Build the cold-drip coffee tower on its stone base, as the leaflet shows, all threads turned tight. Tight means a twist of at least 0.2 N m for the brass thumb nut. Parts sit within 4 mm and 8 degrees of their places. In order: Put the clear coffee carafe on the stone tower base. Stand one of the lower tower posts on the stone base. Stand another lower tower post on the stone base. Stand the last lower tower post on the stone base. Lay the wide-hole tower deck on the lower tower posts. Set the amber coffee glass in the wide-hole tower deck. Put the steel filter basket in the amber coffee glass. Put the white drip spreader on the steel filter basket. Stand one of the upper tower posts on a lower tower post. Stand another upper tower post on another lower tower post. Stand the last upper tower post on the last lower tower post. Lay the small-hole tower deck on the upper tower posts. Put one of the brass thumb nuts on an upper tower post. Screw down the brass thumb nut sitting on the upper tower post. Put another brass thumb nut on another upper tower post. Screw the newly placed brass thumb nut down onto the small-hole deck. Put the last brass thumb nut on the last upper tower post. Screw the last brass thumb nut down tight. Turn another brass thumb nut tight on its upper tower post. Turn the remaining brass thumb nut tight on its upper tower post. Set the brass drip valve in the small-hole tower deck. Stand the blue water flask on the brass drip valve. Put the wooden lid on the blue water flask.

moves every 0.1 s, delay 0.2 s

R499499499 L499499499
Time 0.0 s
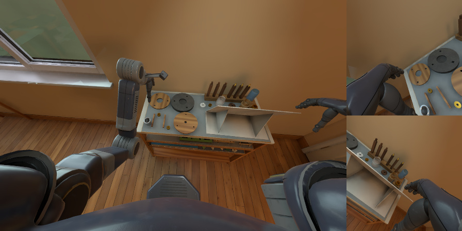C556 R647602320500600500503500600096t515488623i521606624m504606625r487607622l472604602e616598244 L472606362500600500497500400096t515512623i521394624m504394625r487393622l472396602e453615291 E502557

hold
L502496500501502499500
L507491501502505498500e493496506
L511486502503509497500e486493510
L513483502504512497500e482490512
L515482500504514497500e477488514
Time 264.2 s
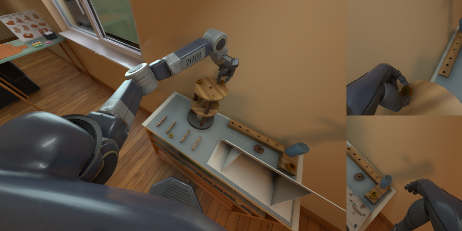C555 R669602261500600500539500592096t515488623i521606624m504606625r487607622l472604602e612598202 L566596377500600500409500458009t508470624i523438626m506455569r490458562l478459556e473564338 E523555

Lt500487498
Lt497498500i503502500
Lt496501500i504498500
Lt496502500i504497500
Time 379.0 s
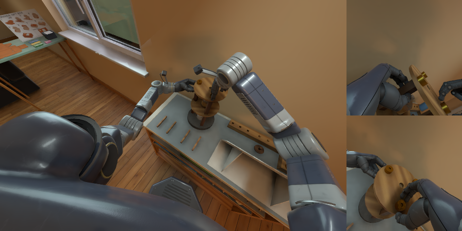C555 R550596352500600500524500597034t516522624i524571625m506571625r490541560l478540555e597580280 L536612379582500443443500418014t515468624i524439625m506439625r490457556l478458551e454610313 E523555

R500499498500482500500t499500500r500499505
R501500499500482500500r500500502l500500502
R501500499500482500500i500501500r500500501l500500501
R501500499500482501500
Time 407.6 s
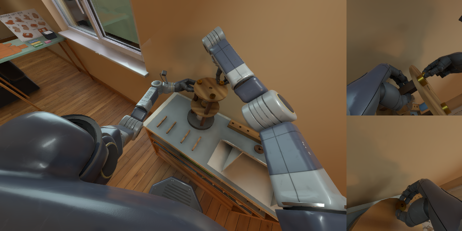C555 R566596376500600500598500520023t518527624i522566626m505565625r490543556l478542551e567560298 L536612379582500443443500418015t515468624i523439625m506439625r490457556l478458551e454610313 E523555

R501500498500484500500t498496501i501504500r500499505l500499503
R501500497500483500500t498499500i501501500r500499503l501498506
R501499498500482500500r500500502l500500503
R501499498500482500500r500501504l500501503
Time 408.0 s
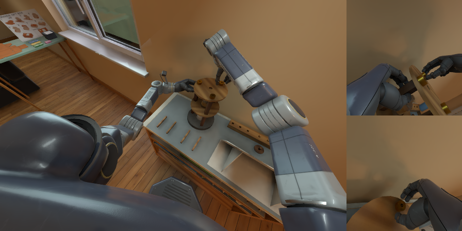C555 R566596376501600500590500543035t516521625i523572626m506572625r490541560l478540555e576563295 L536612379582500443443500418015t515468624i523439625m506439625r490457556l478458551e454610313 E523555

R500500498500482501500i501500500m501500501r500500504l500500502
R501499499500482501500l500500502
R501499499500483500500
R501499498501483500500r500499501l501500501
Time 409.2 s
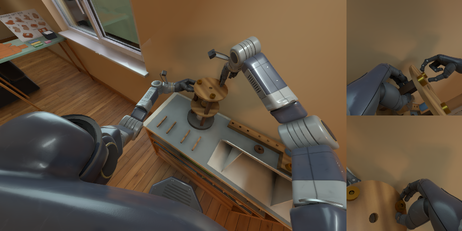C555 R567596376500600500529500596035t515522624i524572626m507572626r490540566l479539560e595571286 L536612379582500443443500418015t515468624i523439625m506439625r490457556l478458551e453610313 E523555

R501500498501482500500
R501499499501482501500
R501499499500483501500
R500500499500483500500e503497499
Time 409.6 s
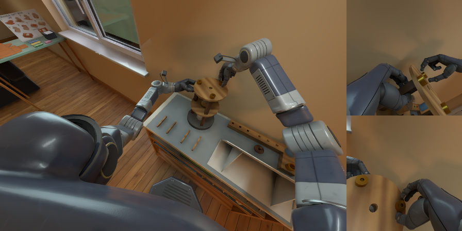C555 R567596376500600500498500600035t515522624i524572626m507572626r490540566l479539560e598573283 L536612379582500443443500418015t515468624i523439625m506439625r490457556l478458551e453610313 E523555

R500500498500482500500
R500499498500482500500
R500499498500482500500
R500499499500483500500
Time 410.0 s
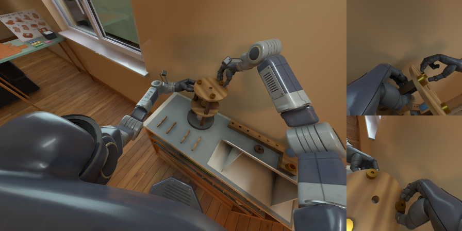C555 R567596376500600500475500597035t515522624i524572626m507572626r490540566l479539560e599572283 L536612379582500443443500418015t515468624i523439625m506439625r490457556l478458551e453610313 E523555

R500499499500485500500
R500499498500489500500
R500499498500493500500
R500500498500496500500
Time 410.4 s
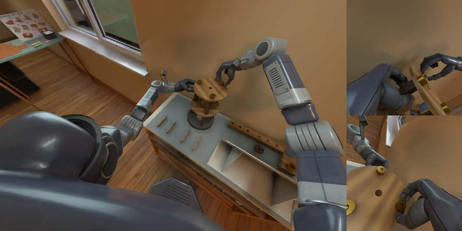C555 R567596376500600500454500589035t515522624i524572626m507572626r490540566l479539560e597571284 L536612379582500443443500418015t515468624i523439625m506439625r490457556l478458551e453610313 E523555

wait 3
R500499499 Lt502476491
Rt500504500i500495500m500495500
R499500499t500512500i500487500m500488500
R499501499
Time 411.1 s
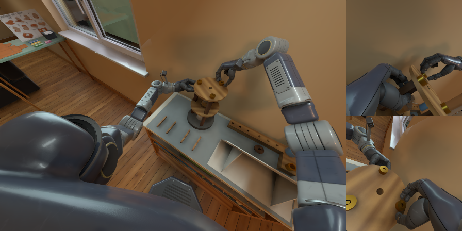C555 R567596376500600500451500587035t515522624i524572626m507572626r490540566l479539560e597571284 L536612379582500443443500418015t515468624i523439625m506439625r490457556l478458551e453610313 E523555

R500501498500499500500t500509498i499495499m500495498r500500499l500500499
Rt502519493i498493496m499493495r500500497l500500497
Rt503531487i497487494m499487493l501500497
Rt504531486i498484494m499486493r500500497
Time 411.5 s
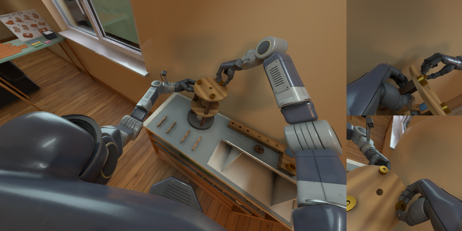C555 R567596376500600500450500586020t515529625i524564626m507564626r490540566l479539559e597571284 L536612379582500443443500418015t515468624i523439625m506439625r490457556l478458551e454610313 E523555

R500499499t504531487i497482494m499484493r500500497l501501497
Rt503523491i498485495m500487495
Rt502521493i498487496m500489496r500500497
R500501499t502521492r500500497l500500498
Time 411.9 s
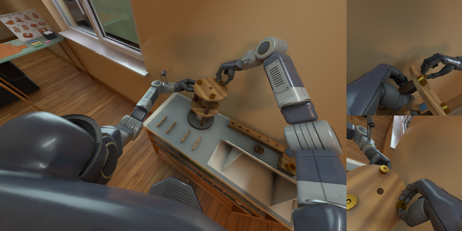C555 R567596376500600500450500586017t515532624i524564625m505563625r490540562l479540556e597571284 L536612379582500443443500418015t515468624i523439625m506439625r490457556l478458551e453610313 E523555

R500503498l500500498
R500503498t502523491i497486496m499489495r500501497l500500498
R500503498500501500500t503527489i497485495m499487494l500501498
R500503499500507500500t504530487i497483494m499485493
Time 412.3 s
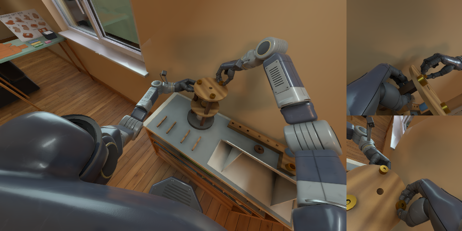C555 R567597376500600500450500587017t515531624i525564625m506563625r491540559l479540553e597572284 L536612379582500443443500418015t515468624i523439625m506439625r490457556l478458551e454610314 E523555

R500503499500514500500t504531486r499501499
R500503498500516500500i497483494l500501499
R500503498500516500500r499501499
R500503499499517500500e502499498
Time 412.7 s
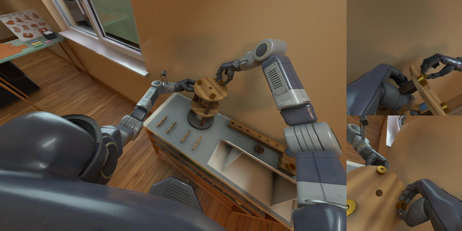C555 R566597377500600501462499593016t514532623i524564625m505563625r490541557l479541551e598573283 L536612379582500443443500418015t515468624i523439625m506439625r490457556l478458551e454610314 E523555

R501503499499516499500
R501503499500510499500
hold
hold
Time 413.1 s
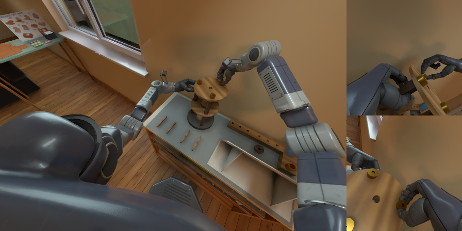C555 R566597377500600501484499599016t514532623i524564625m505563625r490542556l478542551e599573283 L536612380582500443443500418015t515468624i523439625m506438625r490457556l478458551e454610314 E523555

R501503498499507500500
R501503498499514500500
R500503499499517500500
R500503499500517500500t505530487i497482493r500501500
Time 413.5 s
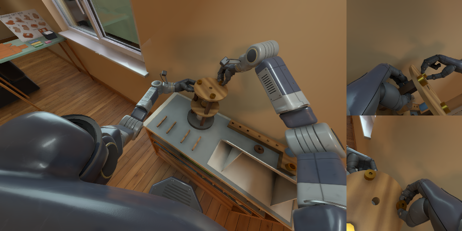C555 R566597376500600501492499600016t514532623i524564625m505563625r490542556l478542551e598573283 L536612380582500443443500418015t515468624i523439625m506439625r490457556l478458551e454610314 E523555

R500503498500517500500
R501503498499515500500
R501503499499510500500
hold
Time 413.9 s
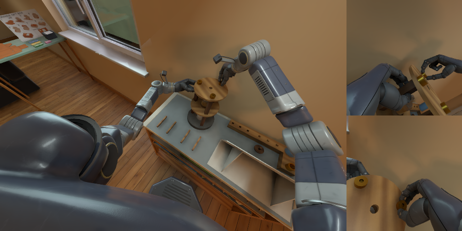C555 R566597376500600501517499599016t514532623i524564625m505563625r490542556l478542551e596572284 L536612379582500443443500418015t515468624i523439625m506438625r490457556l478458551e454610314 E523555

hold
R501502498499507499500
R501501498499514499500
R500501499500517500500e493494506
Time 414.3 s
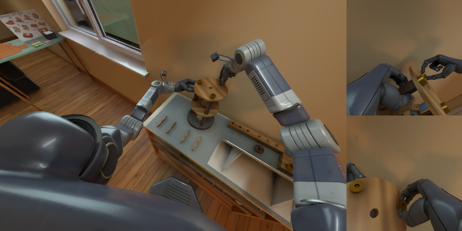C555 R566597376500600500526500596016t514532623i524564625m505563625r490543556l478542551e595572285 L536612379582500443443500418015t515468624i523439625m506438625r490457556l478458551e454610314 E523555

R500501499500517500500
R501502498500517500500
R501502498500516500500
R501501498499510500500
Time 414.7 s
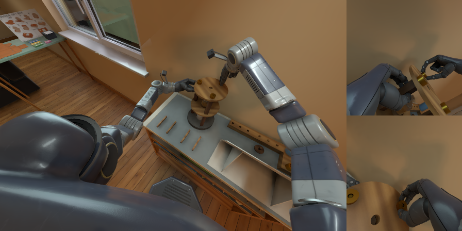C555 R566596376500600500546500589016t512532623i524564625m505563625r490543556l478542551e592570288 L536611379582500443443500418015t515468624i523439625m506438625r490457556l478458551e454610314 E523555

Rt509531487
hold
hold
R500501498500507500500
